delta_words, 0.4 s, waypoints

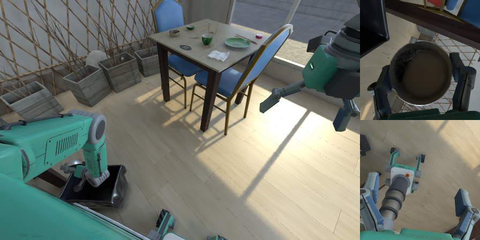R 244 227 206, 0 100 0, 93 0 -37, 116. L -577 768 338, -88 32 34, -44 -81 -38, 92. Base. Camera 1239, 0 75 66, 100 0 0

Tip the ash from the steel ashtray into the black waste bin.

R right 0 L right 7 down 7 near 14 tipaway 17 tipleft 10 close 10 B500500500
